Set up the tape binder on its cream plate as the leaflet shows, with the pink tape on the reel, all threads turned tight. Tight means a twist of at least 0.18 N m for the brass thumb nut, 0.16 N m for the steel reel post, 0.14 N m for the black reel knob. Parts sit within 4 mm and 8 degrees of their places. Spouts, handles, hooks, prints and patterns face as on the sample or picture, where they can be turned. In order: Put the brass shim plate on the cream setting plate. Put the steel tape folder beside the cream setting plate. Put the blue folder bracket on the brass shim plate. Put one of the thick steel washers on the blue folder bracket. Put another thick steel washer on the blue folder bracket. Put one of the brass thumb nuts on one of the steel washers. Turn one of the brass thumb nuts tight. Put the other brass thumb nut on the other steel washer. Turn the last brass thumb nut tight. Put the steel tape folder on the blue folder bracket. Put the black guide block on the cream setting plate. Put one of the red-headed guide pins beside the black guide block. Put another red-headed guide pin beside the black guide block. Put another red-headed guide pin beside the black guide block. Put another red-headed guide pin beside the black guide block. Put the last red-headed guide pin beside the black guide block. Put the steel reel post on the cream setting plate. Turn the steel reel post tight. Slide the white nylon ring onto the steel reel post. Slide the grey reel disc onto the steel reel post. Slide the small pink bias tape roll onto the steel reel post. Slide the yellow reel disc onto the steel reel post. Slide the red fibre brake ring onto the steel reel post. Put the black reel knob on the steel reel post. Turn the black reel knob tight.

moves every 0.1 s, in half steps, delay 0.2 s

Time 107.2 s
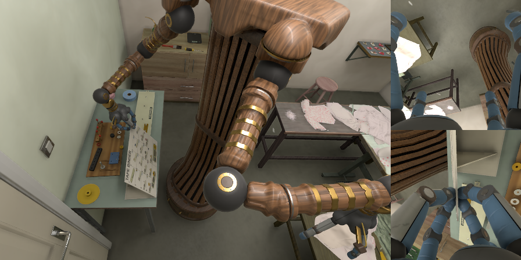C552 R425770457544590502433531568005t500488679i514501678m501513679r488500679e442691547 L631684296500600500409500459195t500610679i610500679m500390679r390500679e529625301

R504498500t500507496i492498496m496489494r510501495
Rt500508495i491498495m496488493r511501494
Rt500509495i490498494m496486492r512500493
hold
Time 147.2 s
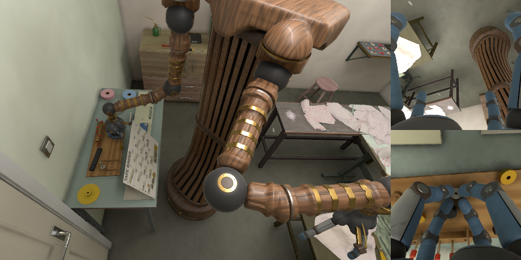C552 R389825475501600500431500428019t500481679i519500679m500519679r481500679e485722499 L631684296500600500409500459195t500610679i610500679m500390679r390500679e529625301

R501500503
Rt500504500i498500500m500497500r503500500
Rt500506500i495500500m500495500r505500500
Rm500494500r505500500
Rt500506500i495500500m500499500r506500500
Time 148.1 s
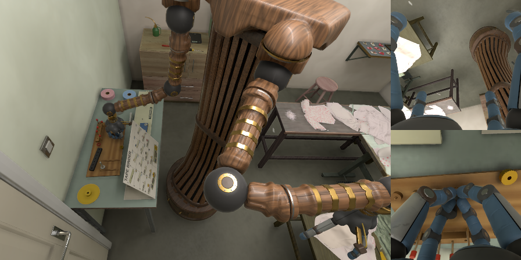C552 R389825475500600500431500428007t500489680i515500680m500516679r487500680e485722499 L631684296500600500409500459195t500610679i610500679m500390679r390500679e529625301

Rt500507496i489499494m500491496r510499494
Rt500510493i483499491m500486492r515499490
R501502503500502500500t500511493i482499490m500485492r516499490
hold
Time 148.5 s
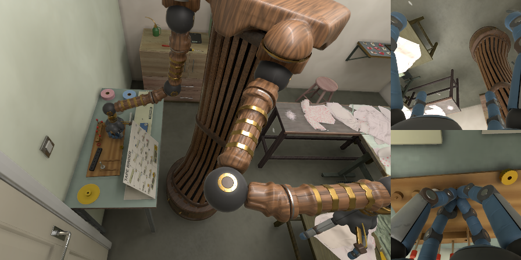C552 R389825475500600500431500428006t500490680i515501680m500515678r488501680e485722499 L631684296500600500409500459195t500610679i610500679m500390679r390500679e529625301

Ri483499490
Rm499493496
hold
R501500503
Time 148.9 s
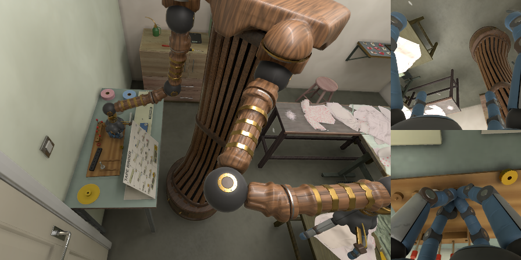C552 R389825475500600500430500428000t500491679i515501680m501508675r487501680e485722499 L631684296500600500409500459195t500610679i610500679m500390679r390500679e529625301

R501486503
R501468503
R509452513t500509495i485499492m500495497r515500491
R521448530t500499501i499499500m500506505r501499500e514488571
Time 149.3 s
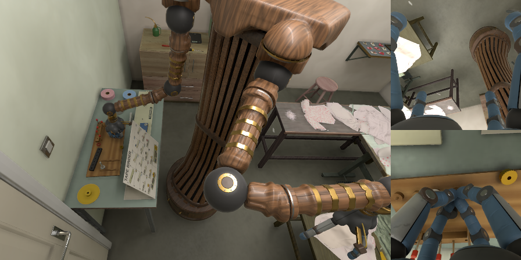C552 R389824475500600500430500428000t500491678i514501679m500508675r488500679e486722500 L631684296500600500409500459195t500610679i610500679m500390679r390500679e529625301

R538460550m500503505
R553476566t500499500r501499499
R566490570m500496500
R559498553t500502499i497500499m500497499r504500498
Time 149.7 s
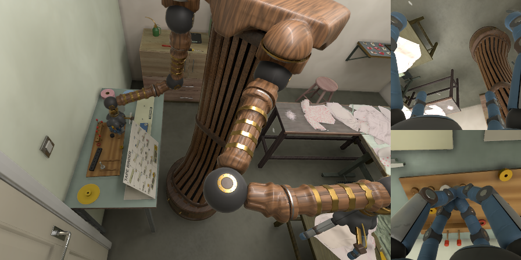C552 R392815479500600501430500428000t500490679i514500680m500510677r487501680e490719516 L631684296500600500409500459195t500610679i610500679m500390679r390500679e529625301

R530500526t500506497i491500495m500492495r510500495
Rt500510495i486500492m500487492r515500492
Rt500512493i483500490m500485490r518500490
R500496500499500502500t500510494i485500491m499487491r516500491
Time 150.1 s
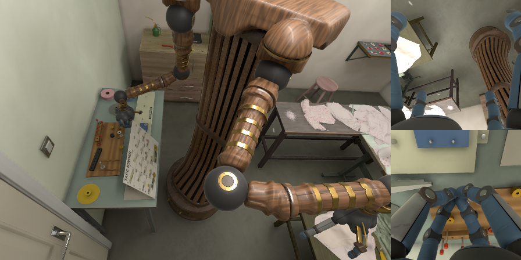C552 R405813492499600500430500428001t500490679i514500680m500510679r487500680e498715530 L631684297500600500409500459195t500610679i610500679m500390679r390500679e528625301

R501486503496500505500t500500497i495500495m499497495r505499495
R497476501492500507500t500486500i510500499m500512500r489500499
R486476489488500512500t500482501i518501500m500520501r481500500
R475480479485500513500t500481501
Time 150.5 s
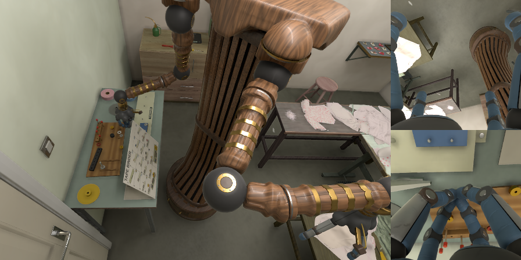C552 R404811491498600499430498428000t500491678i512500678m500510678r489501679e499714531 L631684296500600500409500459195t500610679i610500679m500390679r390500679e528625301

R468488474484500515500t500489501
R466494470484500515500i505500501
R466498470484500515500t500499500i501499500r499499500
R467500473483500516500i500499500
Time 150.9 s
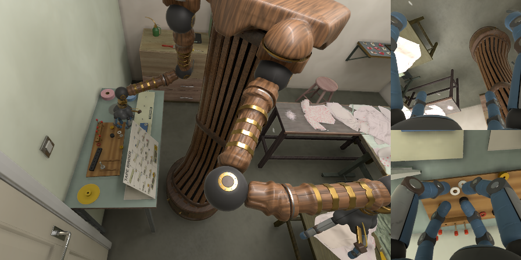C552 R399807486489599489431484429038t500471678i529501678m500528679r471501679e501714532 L631684296500600500409500459195t500610679i610500679m500390679r390500679e528625301

R472502475483500516500
R478506481485500517500
R486510489485500517500
R493510497487500514500
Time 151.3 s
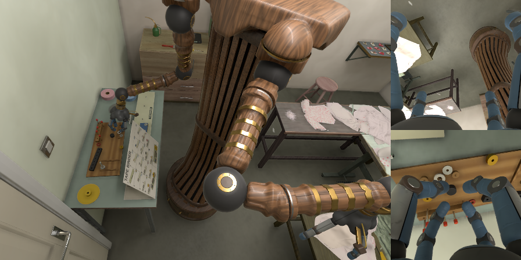C552 R391807479478595477434468432040t500470678i530500678m500530679r470500679e502714530 L631684296500600500409500459195t500610679i610500679m500390679r390500679e528625301

R498506499492500507500
hold
hold
R502516501
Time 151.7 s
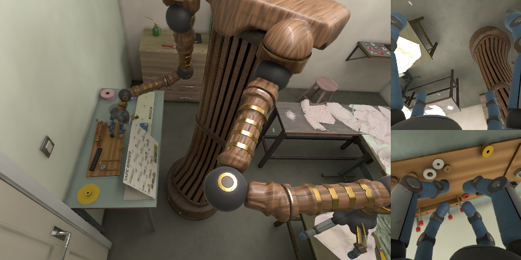C552 R389809477470590469437457435040t500470678i530500678m500530679r470500679e504714531 L631684296500600500409500459195t500610679i610500679m500390679r390500679e528625301

R503534499
R503546499497500501500
R502550501
R501546503500500500500
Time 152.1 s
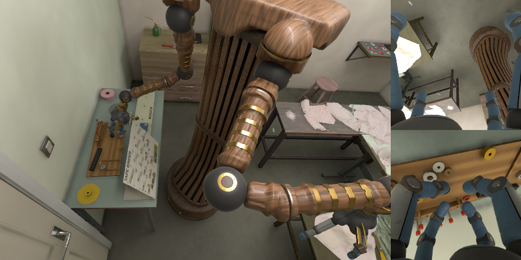C552 R389811477469590469437457435040t500470678i530500678m500530679r470500679e503714530 L631684296500600500409500459195t500610679i610500679m500390679r390500679e528625301

R501536503
R501522503
R502512501
R504506500
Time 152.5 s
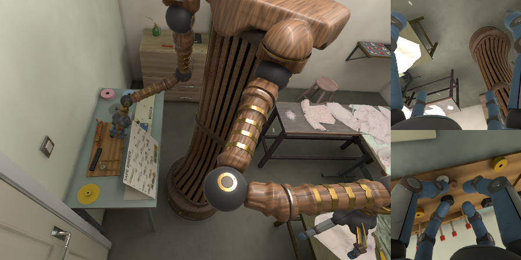C552 R389823476469590468437456436040t500470678i530500678m500530679r470500679e501716527 L631684296500600500409500459195t500610679i610500679m500390679r390500679e528625301

R510502498
R512500494t500498501
R511500492t500498502
R509500486
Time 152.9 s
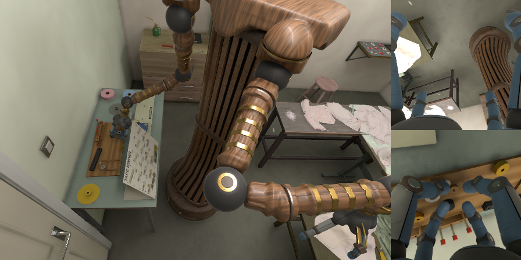C552 R389824476469590468437456436039t500472678i530500678m500530679r470500679e501716526 L631684296500600500409500459195t500610679i610500679m500390679r390500679e528625301

R508500484t500497502
R504502482
R502502483
R498502481t500496501
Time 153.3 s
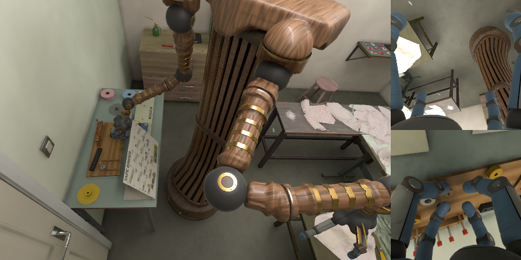C552 R392824473469590469437456436039t500472679i530500678m500530679r470500679e502716526 L631684296500600500409500459195t500610679i610500679m500390679r390500679e528625301

R495502482
R494502484
R492502485t500496502
R491502487
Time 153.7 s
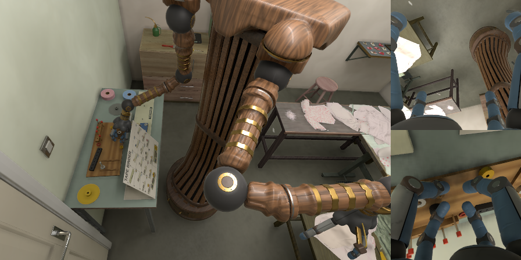C552 R392824469469590469437456436039t500471678i530500678m500530679r470500679e501717524 L631684296500600500409500459195t500610679i610500679m500390679r390500679e528625301

R491500487t500496502
R494500490
R495500493
R496494498t500499500
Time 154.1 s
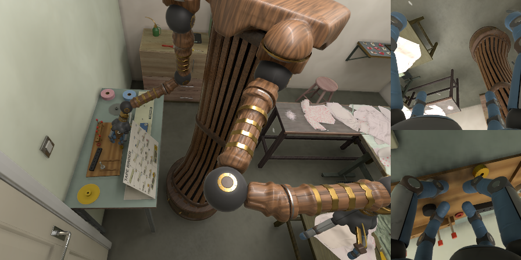C552 R390824465469590469437456436041t500469680i530500678m500530679r470500679e500718521 L631684296500600500409500459195t500610679i610500679m500390679r390500679e528625301

R499490502
Rt500502499
hold
Rt500502499
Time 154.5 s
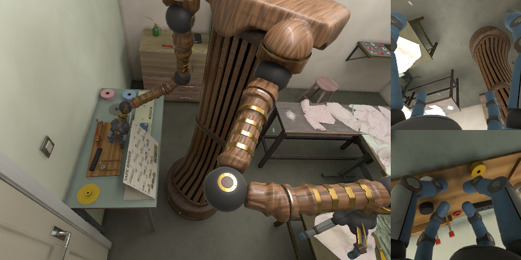C552 R389823464469590469437456436043t500468680i530500678m500530679r470500679e500718521 L631684296500600500409500459195t500610679i610500679m500390679r390500679e528625301

hold
R501498503
R503490508500492500500e495496515
R504484515500486500500
R507484528500484500500
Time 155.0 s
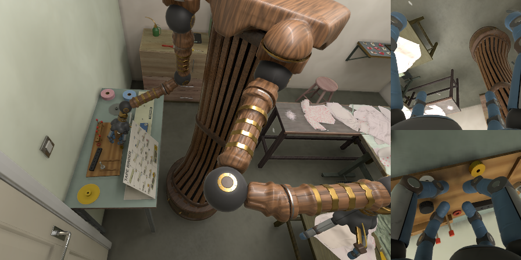C552 R389823464469590468437456436041t500470679i530500678m500530679r470500679e500718521 L631684296500600500409500459195t500610679i610500679m500390679r390500679e529625301

R508488535498482499500
R509496540498482499500
R509504540499484502500
R508514533499484502500
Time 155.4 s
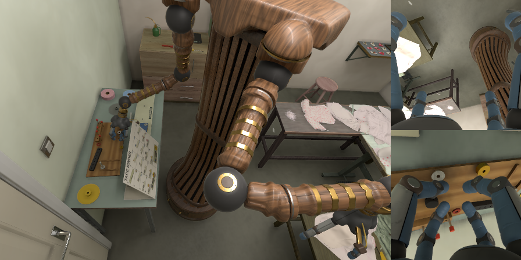C552 R390820469474590465446456428041t500470679i530500678m500530679r470500679e499716527 L631684296500600500409500459195t500610679i610500679m500390679r390500679e529625301

R506520521500484500500
R504520511
R503516504
R503508499500500500500
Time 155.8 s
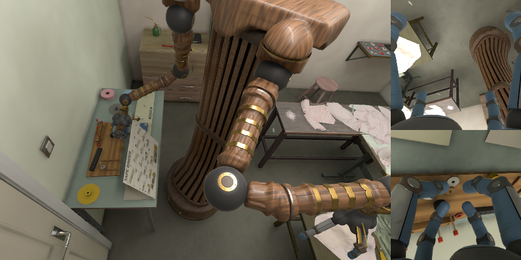C552 R392823476478590462456456422041t500470679i530500678m500530679r470500679e497714532 L631684296500600500409500459195t500610679i610500679m500390679r390500679e528625301

R503500495
R503498488
R503500486
R502500483
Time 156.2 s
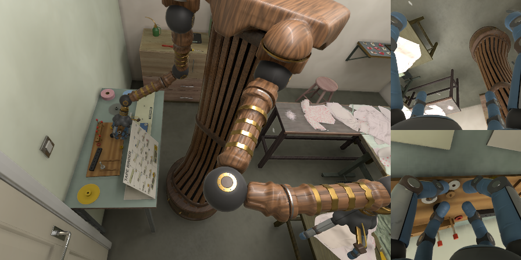C552 R393824475478590462456456422040t500470679i530500678m500530679r470500679e496714532 L631684296500600500409500459195t500610679i610500679m500390679r390500679e528625301

R502500483
R502500483
R501498485
R500498487
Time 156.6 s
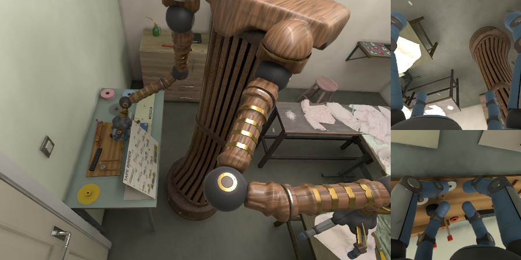C552 R393825471478590462456456422040t500470679i530500678m500530679r470500679e496715530 L631684296500600500409500459195t500610679i610500679m500390679r390500679e528625301

R500498491
R501494498
R501490503
R500492504
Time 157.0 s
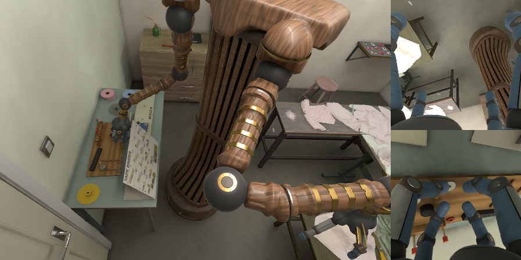C552 R393824468478590462456456422040t500470679i530500678m500530679r470500679e496715528 L631684296500600500409500459195t500610679i610500679m500390679r390500679e528625301

hold
hold
hold
R499488502506492496500t500505500i495500500m500494500r505500500
R499474502514484494500t500511500i490500500m500489500r511500500
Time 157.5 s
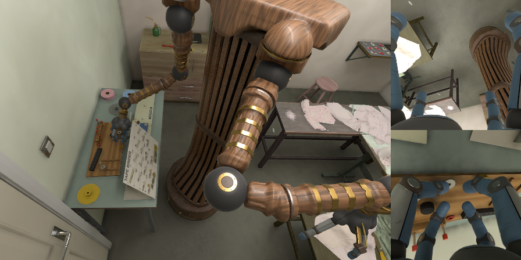C552 R393823468478590462456456422040t500470679i530500678m500530679r470500679e496715529 L631684296500600500409500459195t500610679i610500679m500390679r390500679e529625301

R500462500522478491500t500512500i489500500m500488500r512500500
R500458500528472487500t500501499i498500499m500497498r503500498
R500458500530470488500t500504498i492500497m500492496r508500496e448502488
R501464498531470491500t500503500i496500500m500497500r503500500
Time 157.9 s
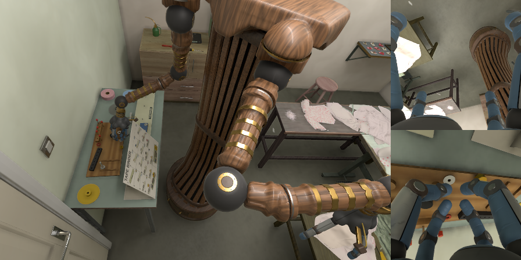C552 R393818468486594469463466414023t500479679i522500679m500522679r478500679e492715529 L631684296500600500409500459195t500610679i610500679m500390679r390500679e528625301

R504472502535470492500t500504499i496500499m500496499r504500499
R505480503532472493500t500505498i494500497m500493497r507500497
R504490502520482496500t500500501i500500501m500500501r500500501
Rt500500501i499500500m500499500r500501500
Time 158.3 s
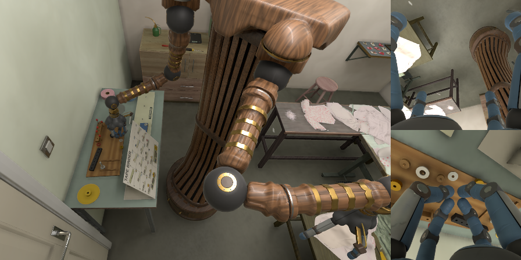C552 R393811469497599487480487403015t500482678i517500678m500517678r483500678e482715527 L631684296500600500409500459195t500610679i610500679m500390679r390500679e528625301

Rt500503499i495500498m500496498r504500498
Rt500500501i501500502m500502502r498500502
R501504503t500501499i499500500m500499500r501500500
R501520503t500504498i495500497m500495497r505500497
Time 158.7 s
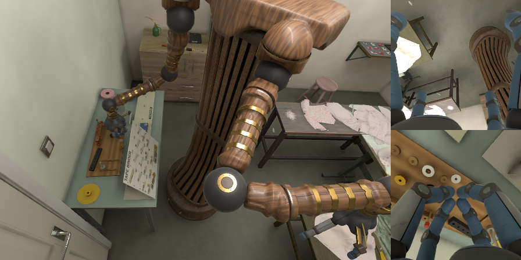C552 R394809469500600499491499400012t500484678i516500677m500515677r485500677e479715525 L631684296500600500409500459195t500610679i610500679m500390679r390500679e529625301

R501538503t500499501i502500501m500502501r498500501
R502552501
R502558501
R501552503
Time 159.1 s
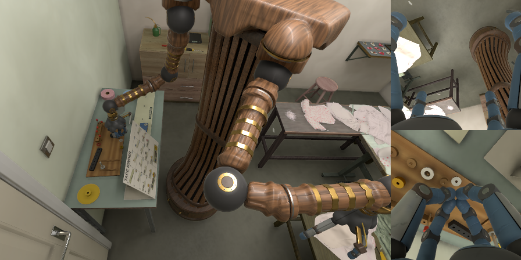C552 R394814470500600499491499400006t500487677i513500676m500512676r487500676e479716524 L631684296500600500409500459195t500610679i610500679m500390679r390500679e529625301

R501540503t500499500
R504526502
R503514504
R501506503
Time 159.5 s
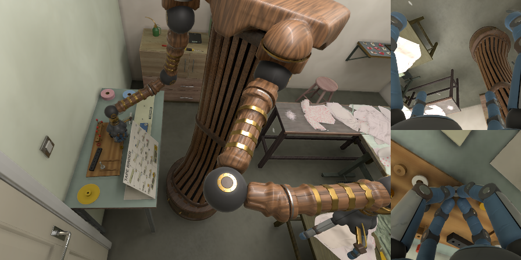C552 R394825469501600499491499400013t500484679i517500679m500516679r484500678e478717519 L631684296500600500409500459195t500610679i610500679m500390679r390500679e529625301

hold
hold
Rt500505500i495500500m500496500r504500500
hold
Rt500505500i495500500m500495500r504500500
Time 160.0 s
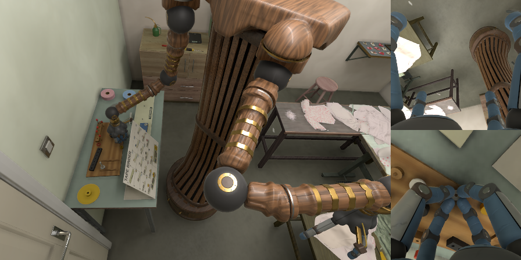C552 R394828469500600499491499400013t500483679i517500679m500516679r484500678e478718518 L631684296500600500409500459195t500610679i610500679m500390679r390500679e529625301

Rt500505500i494500499m500495500r505500500
Rt500505500i494500500m499500500r500501500
Rt500506499i498500499m500500499r500500499
Rt500503498i494500497m500494497r506500497
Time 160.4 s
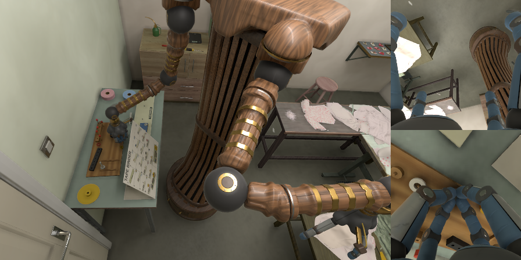C552 R394827469500600499491499400005t500488679i513500680m500513680r486500679e478718518 L631684296500600500409500459195t500610679i610500679m500390679r390500679e529625301

Rt500506495i489500493m500487494r512499494
R499504502t500510493i483499490m500482490r517499491
Ri483500489m500482489r517500490
hold
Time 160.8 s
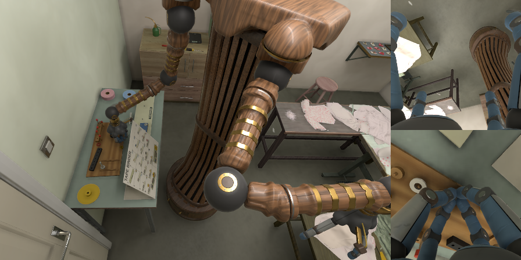C552 R394827469500600499491499400004t500490680i513500680m500513680r486500680e478718518 L631684296500600500409500459195t500610679i610500679m500390679r390500679e529625301

hold
R503484504502502501500i483501490m499483490
R503464508502506501500
R510450525500516500500
